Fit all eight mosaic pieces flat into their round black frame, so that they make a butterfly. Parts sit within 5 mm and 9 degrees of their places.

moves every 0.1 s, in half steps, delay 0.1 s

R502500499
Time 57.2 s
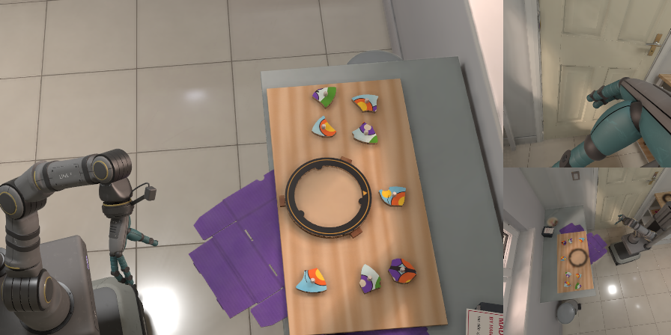C564 R426856374548582469451495413080t513490603i518589604m503590605e352867417

R502498499
R502492499e500492500
R501480497e500480500
R501470497e498468501
R501458497e498458501
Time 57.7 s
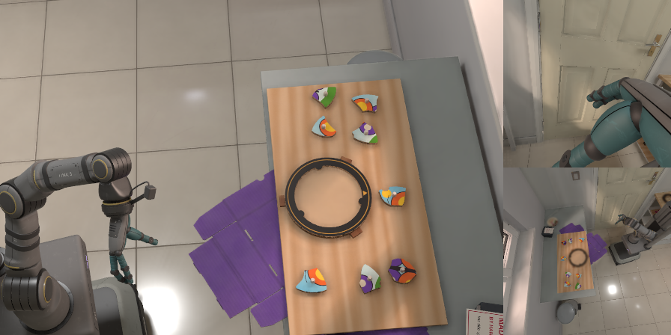C564 R426854374548582469451495413080t513490603i518589604m503590605e352866417

R502450499e500450500
R502440499e503444497
R502434499e506442495
R501434497e506442495
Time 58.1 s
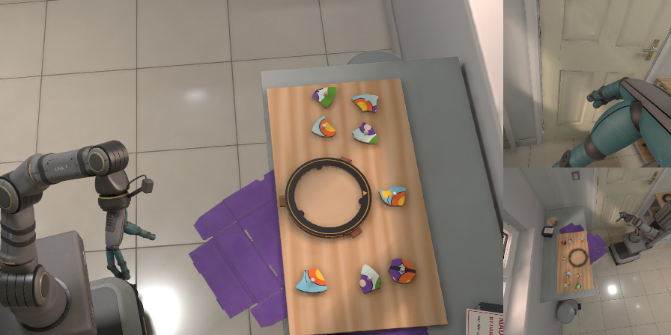C564 R426845374548582469451495413080t513490603i518589604m503590605e352859417

R501440497e504444498
R501444497e500446500
R502446499e500446500
R502448499e498446501
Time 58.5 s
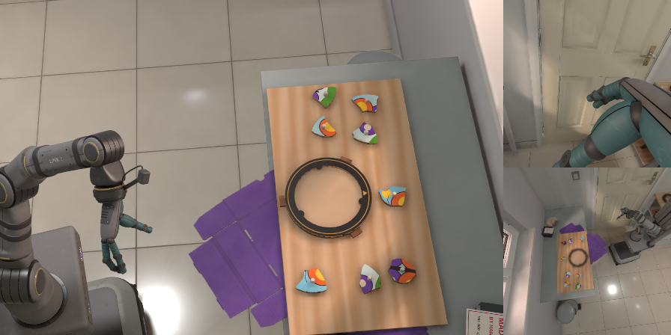C564 R426835374548582469451495413080t513490603i518589604m503590605e353849416

R502446499e500446500
R501448497e498446501
R501446497e500446500
R501448497e500446500
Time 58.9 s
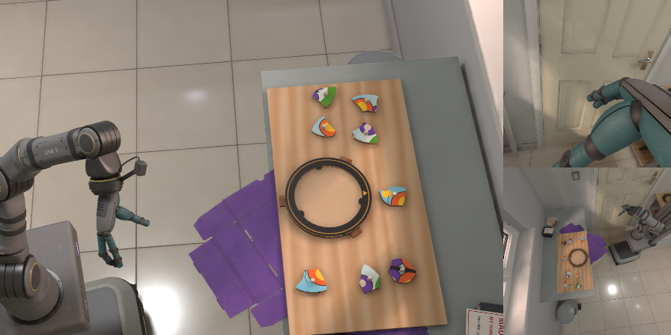C564 R426826374548582469451495413080t513490603i518589604m503590605e353840417

R502444499e502446499
R502446499e500446500
R502444499e500446500
R501448497e498446501
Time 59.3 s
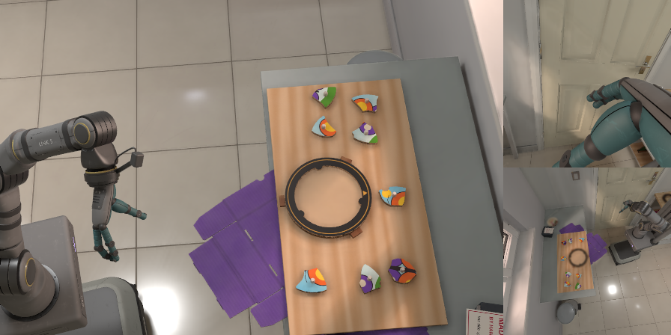C564 R426817374548582469451495413080t513490603i518589604m503590605e353831416

R501446497e500446500
R501446497e500446500
R502446499e500446500
R502448499e500446500
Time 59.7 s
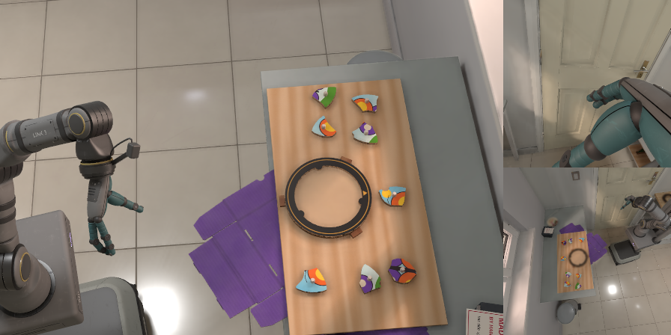C564 R426808374548582469451495413080t513490603i518589604m503590605e353822416

R502450499e499448503
R501446497e500446500
R501446497e500446500
R501446497e500446500
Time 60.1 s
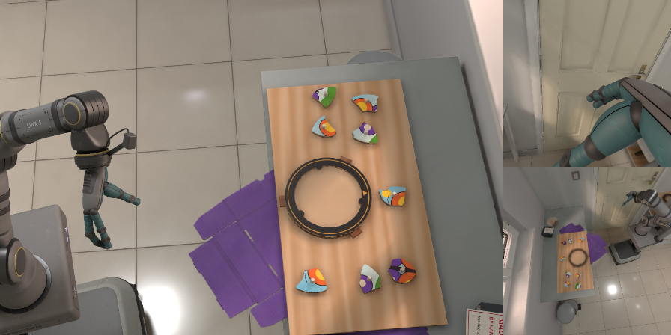C564 R426799374548582469451495413080t513490603i518589604m503590605e353813417

R502448499e500448500
R502450499e501448502
R502456499e495450504
R503466497e494456507
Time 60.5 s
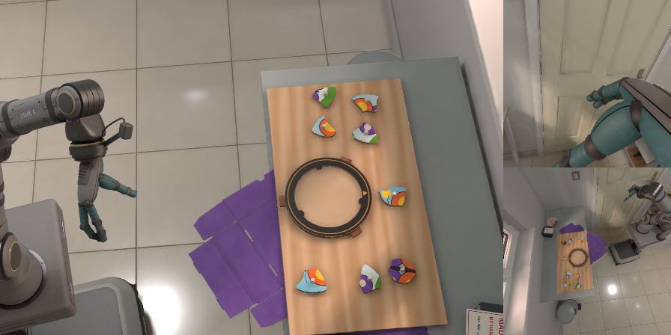C564 R426790374548582469451495413080t513490603i518589604m503590605e353804417

R501478497e495470504
R502488499e499486503
hold
hold
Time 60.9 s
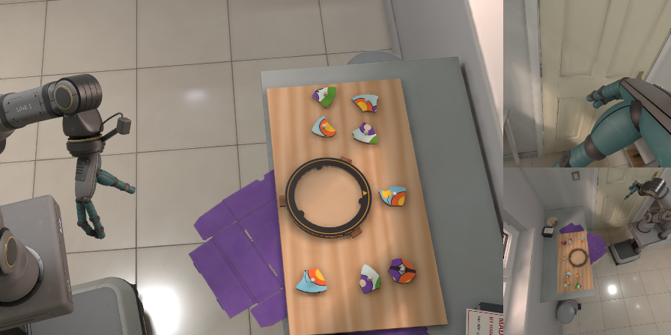C564 R426787374548582469451495413080t513490603i518589604m503590605e352798417

hold
hold
B505502499
B514505497
B525508494
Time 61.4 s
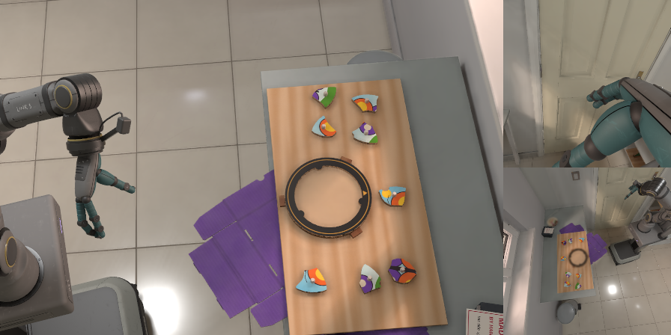C564 R426787374548582469451495413080t513490603i518589604m503590605e353798418

B534512491
B542515489
B550517487
B557519486
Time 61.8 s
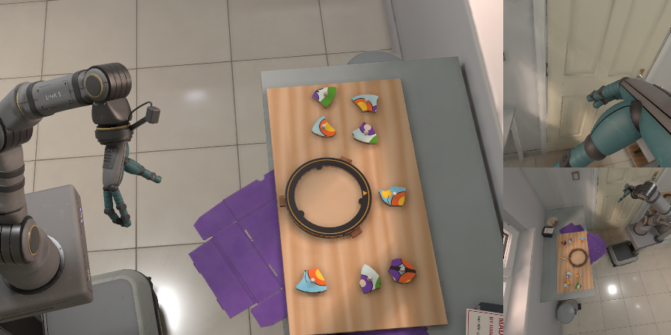C564 R439787380547582468449495414080t513490603i518589604m503590605e365798424

B562521485
R504500498 B566523484
B569523482
B571523482
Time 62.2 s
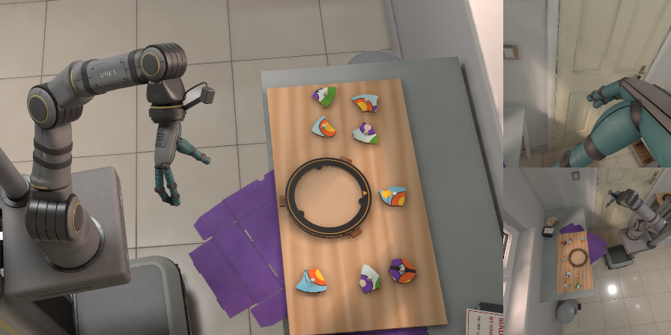C564 R462787390545582465445495417080t513490603i518589604m503590605e388798437

B570523482
B568523483
B565522483
B561521485
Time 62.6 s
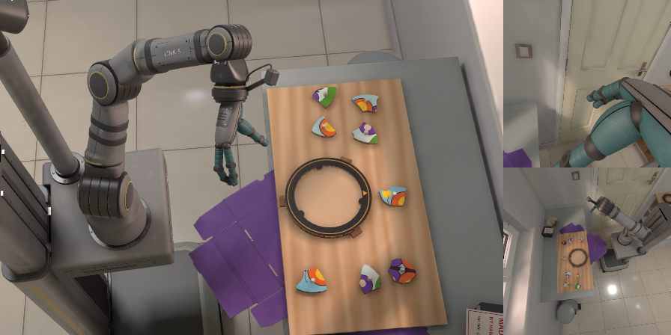C564 R488787399543582463441495419080t513490603i518589604m503590605e417798449

B556519486
B548517488
B540514490
B531511492
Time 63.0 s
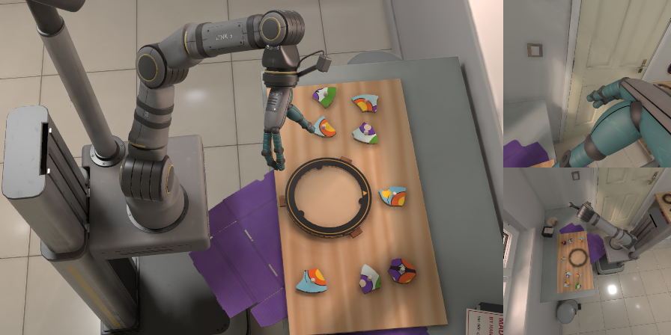C564 R509787405542582462438495422080t513490603i518589604m503590605e440798459

B522508494
B512504497
hold
hold
